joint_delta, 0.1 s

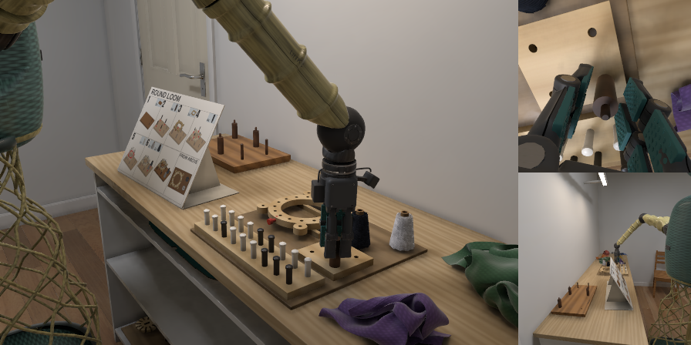R joints 148 67 -18 88 -59 -43 19, 525 -836 73, 0 1 -100, -53 -85 0, 36. Torso joints 767. Base. Camera -97 -1460 521, 55 77 -33, 81 -58 -1

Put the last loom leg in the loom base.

R501499499502500500502473 B500500500
